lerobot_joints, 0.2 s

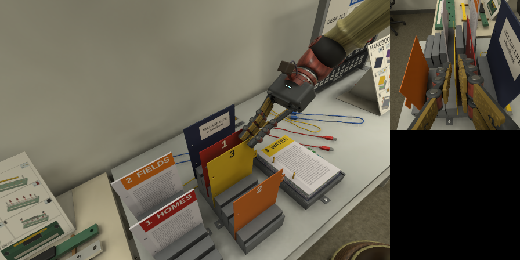R joints -18 7 49 86 85 53 46, 550 402 263, 7 85 -52, 100 -8 0, 12. Torso joints 261. Base. Camera 304 688 630, 67 -36 -65, -58 -80 -15
{"j1.pos": -18.1, "j2.pos": 6.5, "j3.pos": 48.9, "j4.pos": 86.1, "j5.pos": 85.5, "j6.pos": 52.5, "j7.pos": 46.0, "grip.pos": 9, "t1.pos": 261.5, "forward.pos": 0.0, "left.pos": 0.0, "turn_left.pos": 0.0}

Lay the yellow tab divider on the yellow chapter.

{"j1.pos": -19.4, "j2.pos": 7.7, "j3.pos": 49.2, "j4.pos": 85.1, "j5.pos": 87.0, "j6.pos": 51.6, "j7.pos": 45.6, "grip.pos": 9, "t1.pos": 261.5, "forward.pos": 0.0, "left.pos": -0.1, "turn_left.pos": 0.0}
